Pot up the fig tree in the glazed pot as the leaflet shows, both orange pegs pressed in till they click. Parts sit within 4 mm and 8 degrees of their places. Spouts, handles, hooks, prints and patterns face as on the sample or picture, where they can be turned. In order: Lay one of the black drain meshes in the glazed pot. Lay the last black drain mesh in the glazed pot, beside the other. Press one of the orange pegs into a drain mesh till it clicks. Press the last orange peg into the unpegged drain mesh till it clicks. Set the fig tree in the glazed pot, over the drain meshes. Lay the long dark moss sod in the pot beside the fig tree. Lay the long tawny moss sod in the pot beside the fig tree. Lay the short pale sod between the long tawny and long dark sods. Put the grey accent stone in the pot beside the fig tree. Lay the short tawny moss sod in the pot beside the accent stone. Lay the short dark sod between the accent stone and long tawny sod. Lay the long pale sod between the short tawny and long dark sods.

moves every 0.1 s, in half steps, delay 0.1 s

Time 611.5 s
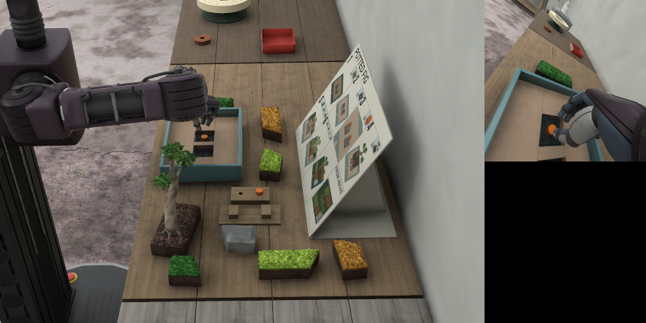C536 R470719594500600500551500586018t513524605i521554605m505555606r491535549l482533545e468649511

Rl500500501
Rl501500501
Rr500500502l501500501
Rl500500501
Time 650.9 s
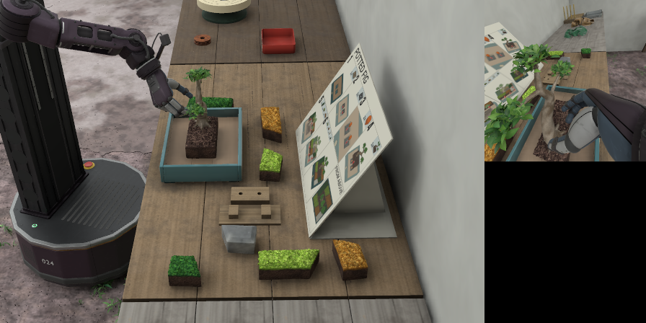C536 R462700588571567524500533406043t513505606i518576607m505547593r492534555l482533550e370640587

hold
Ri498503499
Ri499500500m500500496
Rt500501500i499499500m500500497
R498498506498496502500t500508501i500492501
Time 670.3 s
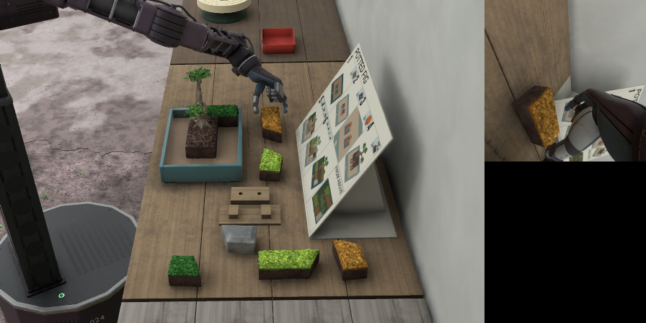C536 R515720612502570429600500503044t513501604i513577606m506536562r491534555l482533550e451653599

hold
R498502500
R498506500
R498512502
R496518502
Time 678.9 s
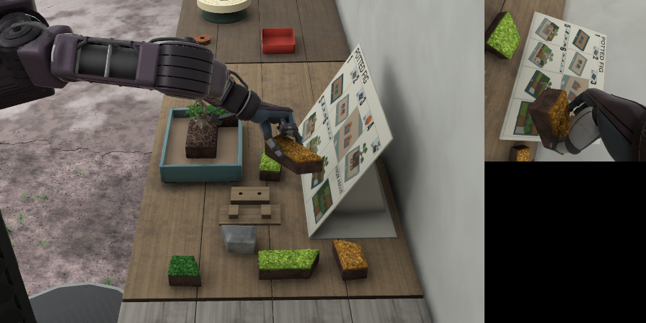C536 R522690524546570446576500565028t512511605i513566605m506537553r492536547l482535542e473619477

R473500527498434500500
R473502529498432500500
R475500529500434500500
R475502529500434502500
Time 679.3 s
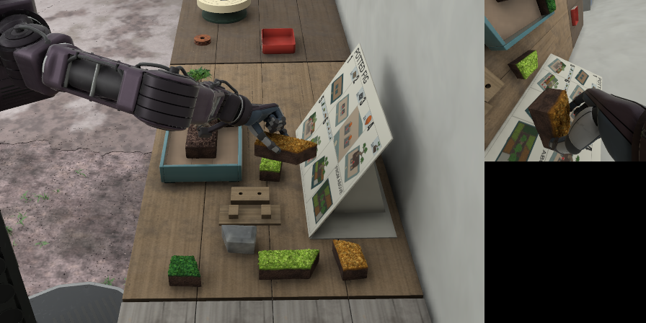C536 R517691531566570471539501592028t512511605i513566605m506537553r492536547l482535542e467624465

R475502529498434502500
R477500529498434500500t502516498
R477502529500434500500
R477504531500434500500
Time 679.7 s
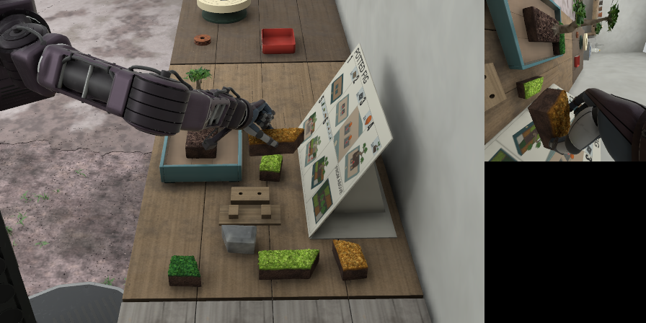C536 R512691539571570506488503599028t512511605i513566605m506537553r492536547l482535542e464623461

R473508533500434500500
R469512537500434500500
R461520539500434502500e523516535
R458526542500434502500
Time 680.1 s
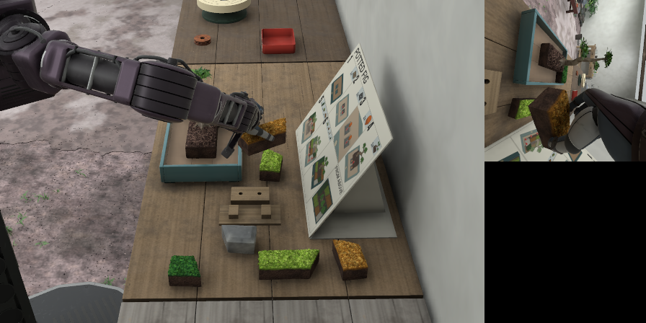C536 R507693546561569538445503584028t514511605i513566605m506537553r492536547l482535542e467620466

R454532542500434502500t499516497
R452532546500436502500e524538557
R452532550500436502500
R454532548500436504500
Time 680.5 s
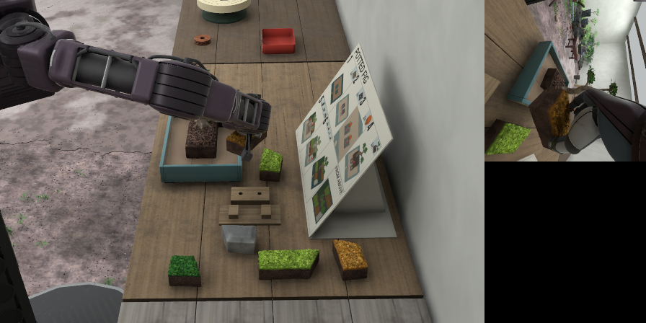C536 R498699556537570561414502550028t513511604i513566605m506537553r492536547l482535542e473626476

R458528544500442502500
R461526537500450502500
R471518529500464502500
R481510519498476500500
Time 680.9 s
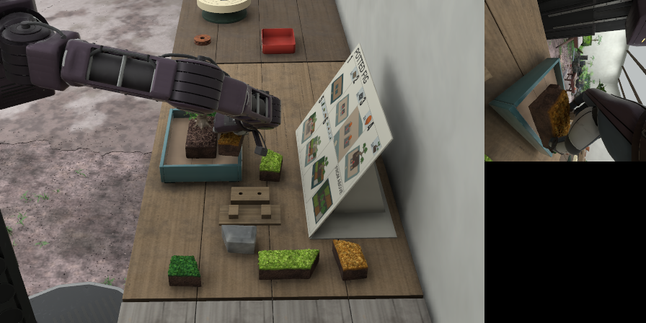C536 R490705564512570570401501516028t513511604i513566605m506537553r492536547l482535542e477633492

hold
R494500502500496500500
hold
hold
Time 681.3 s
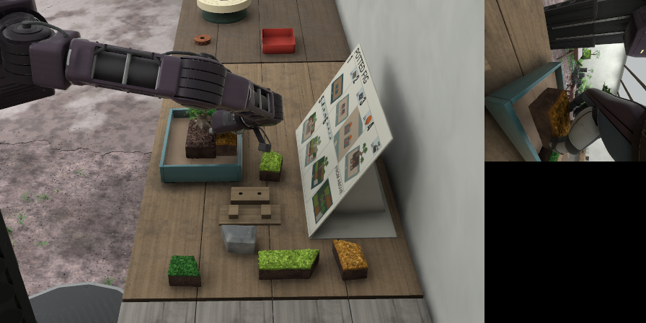C536 R486707567501571571400500501028t513511604i513566605m506537553r492536547l482535542e477634497

hold
R498500500
R498502502502500500500
R498506502
R498510502502500498500
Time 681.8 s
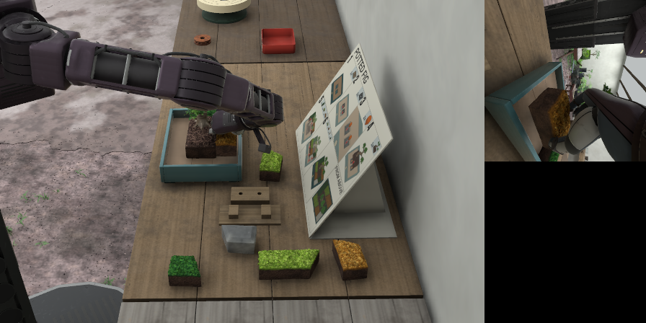C536 R486708567500570571400500501028t513511604i513566605m506537553r492536547l482535542e477635497

R496516502502500498500
R496518502
R496520500502500500500
R496518500
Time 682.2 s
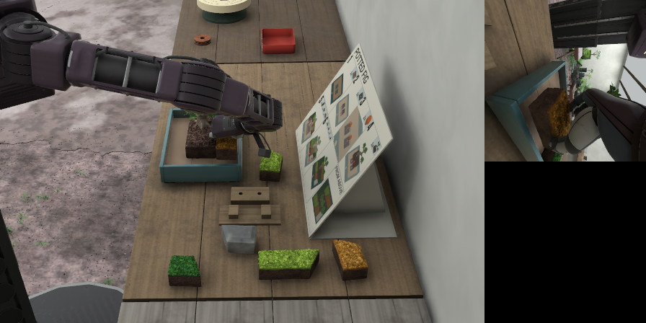C536 R486711568501569572400500501028t513511604i513566605m506537553r492536547l482535542e477638498

R496516500
R498512500
R498508500
R496506500
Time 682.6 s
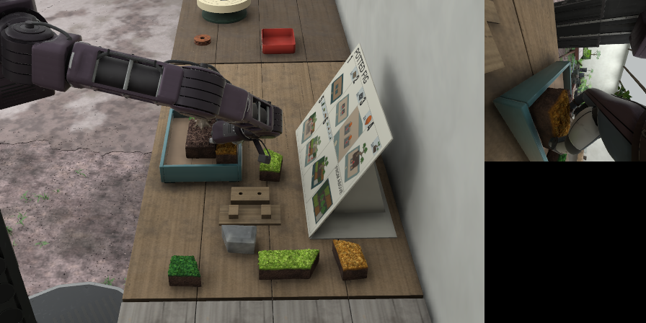C536 R486715568500569573400500501028t513511604i513566605m506537553r492536547l482535542e477641500

hold
hold
hold
R498498500t499508499i501492499
Rt500499500i500499500
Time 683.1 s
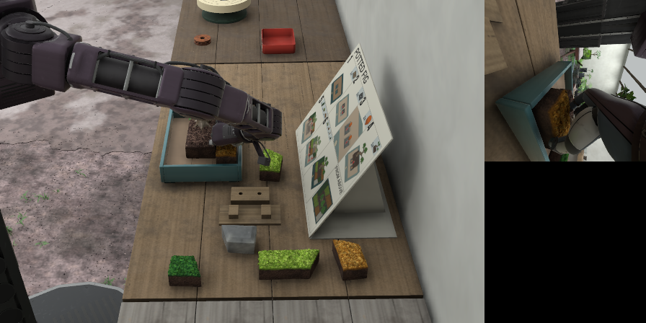C536 R486716568500569573400500501028t513511604i513566605m506537553r492536547l482535542e476641500

Rt500498500i500502500
Rt500497500i500503500
hold
Rt500499500m500499504r500499503l500499503
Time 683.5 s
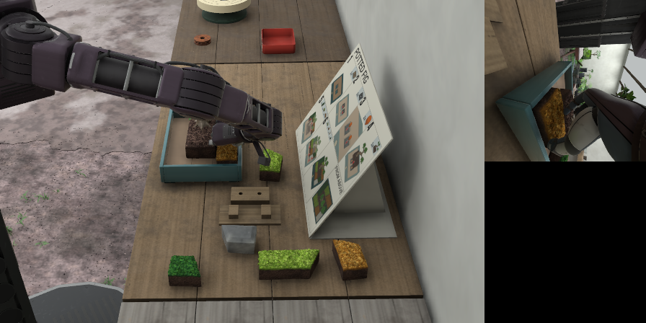C536 R486716568501569573400500501031t513509604i513568605m506537553r492536547l482535542e476641500

R498496500m500500505
R498490500t500501500m500500505r500498506l501498505
R498482500m500500505r500500503l500500503
R498472500m500500504r500500503l500500503
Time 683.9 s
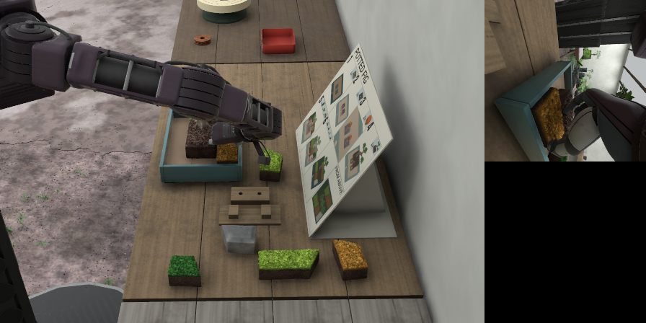C536 R486715568501569573400500501033t513507604i513570605m506537557r492535550l482534545e477641499

R498470502m500500503r500500502
R498476502
R496486500l500500501
R498492500m500500501r500499502l501499501
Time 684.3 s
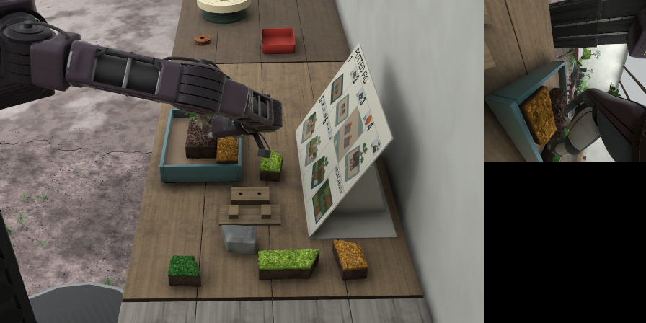C536 R486710568501569572400500501032t513508604i513570605m506537561r492535554l482534549e477637498

Rl501499501
hold
hold
R504500504498506500500t499493500i499508500
R514502507498514502500
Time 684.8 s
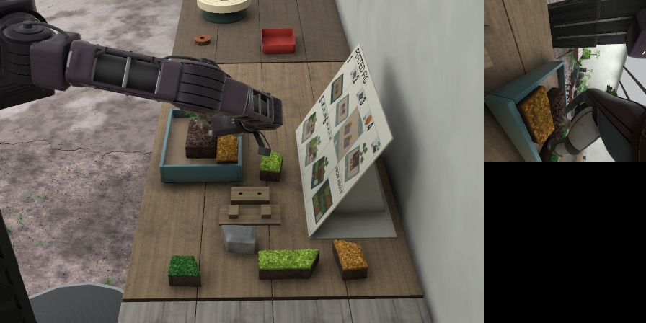C536 R486709568501569573400500501032t513508604i513570605m506537562r492534556l482533550e477637497

R529502513496528502500i500506500e502500504
R543504518494540502500
R559504526494552504500
R567506529494558506500
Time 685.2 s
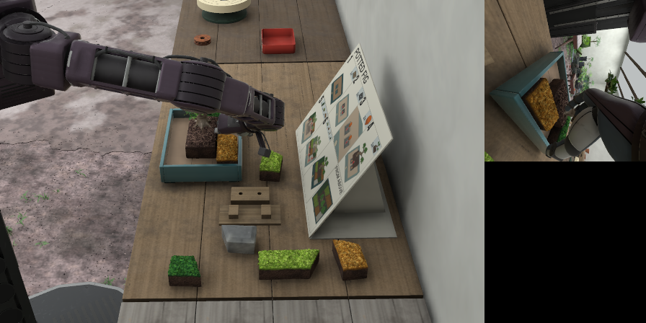C536 R492710570512571570402499518043t512502604i513577605m506537562r492534556l482533550e477637498

R571506529494562506500
R569504529492564506500
R559502524492564506500
R549500516492564506500
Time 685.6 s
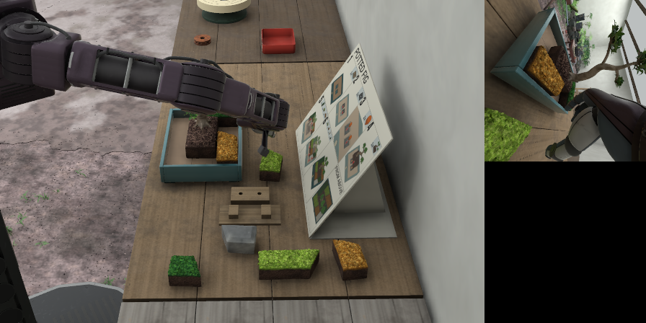C536 R507712575535575556418496556043t512501604i513577605m506537562r492534556l482533550e477639500

R534498507492564504500
R524496499492564504500
R514496493492562506500
R512494492492562506500
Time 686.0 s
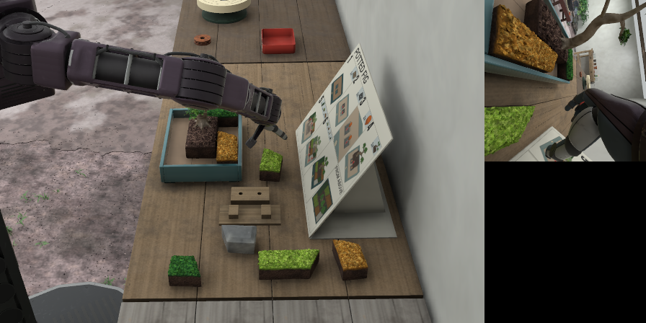C536 R516712576551580532450497587043t512501604i513577605m506537562r492534556l482533550e478636500

R512494492490562508500
R514494491490562508500
R514494491492562510500e503482526
R514496489494562510500e501500516
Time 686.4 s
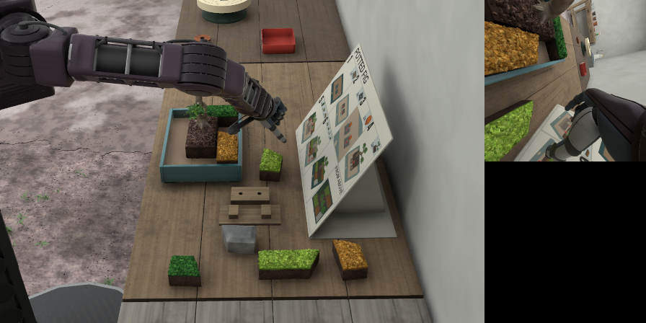C536 R519711574554584508486500599043t512501604i513577605m506537562r492534556l482533550e479629503

R514496489496562510500e498510510
R516496489496562510500e499514516
R516496489498564512500e499506526
R516494489500564512500
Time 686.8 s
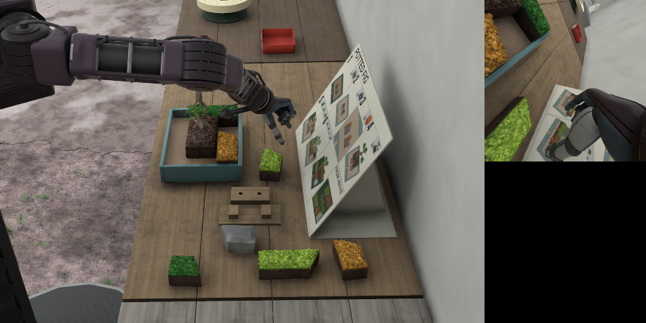C536 R522711570543588480534504594043t512501604i513577605m506537562r492534556l482533550e479630506

R516494489500562510500
R514496489502562510500
R508500488506564510500
R498506488508564506500
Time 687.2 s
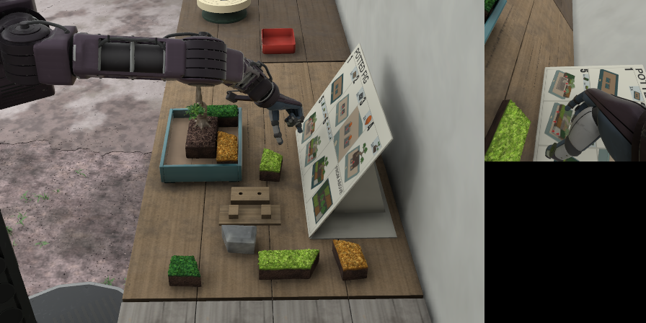C536 R525710567523591466571508570043t512501604i513577605m506537562r492534556l482533550e478632513

R484514489510562502500e495514522
R472520491510562500500
R464524489512562496500
R460526490512560494500e495520520
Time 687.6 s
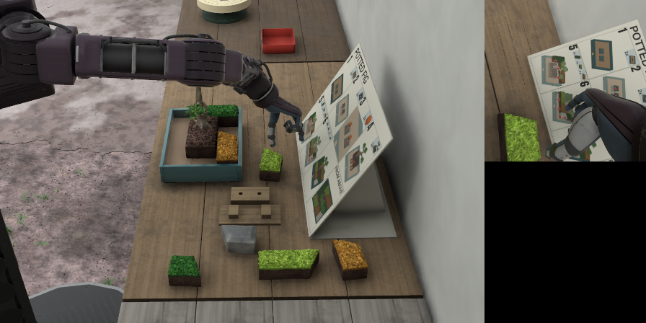C536 R522713565505594466594507533043t512501604i513577605m506537562r492534556l482533550e477635517

R464524491510554492500e493516518
R468520493508546494500e495518522
R476516495506534496500e495512514
R484508497504522496500e496504510
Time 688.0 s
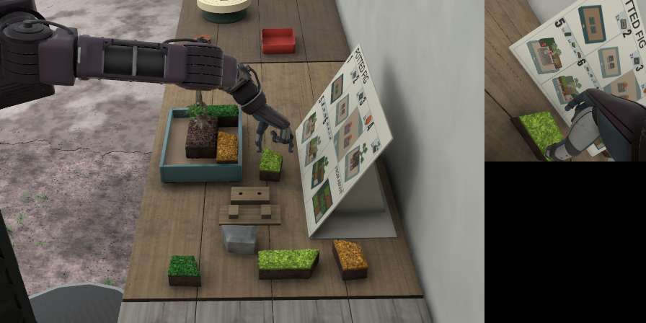C536 R515718563497596473600502496043t512501604i513577605m506537562r492534556l482533550e476639521

R492502498e498496510
R494500500500504500500e500494510
Re500494504
hold
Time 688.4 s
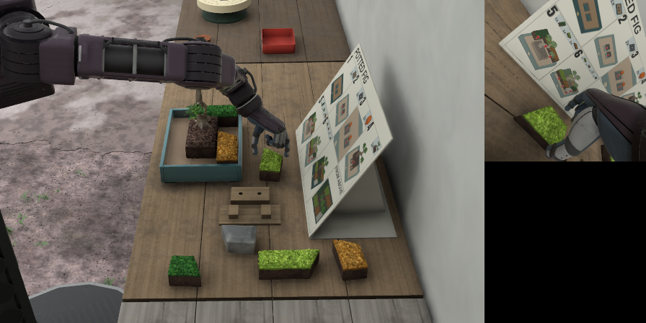C536 R513720563496597475599500486043t512501604i513577605m506537562r492534556l482533550e476639523

hold
R498500500
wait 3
R498502502
R496506502
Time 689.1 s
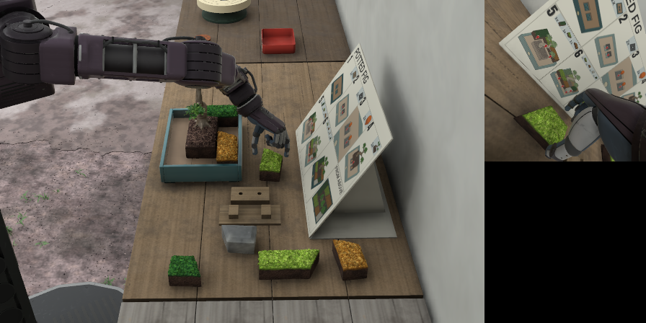C536 R513720563496597475599500485043t512501604i513577605m506537562r492534556l482533550e476639523

R496514504
R498518504
R498522502
R496522500
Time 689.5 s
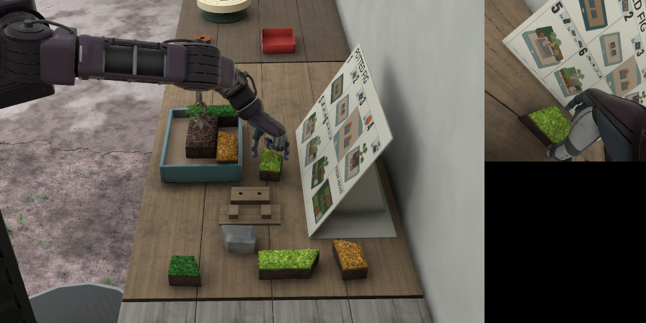C536 R513723563496597475599501486043t512501604i513577605m506537562r492534556l482533550e475641524

R498516500
R498510502
hold
hold
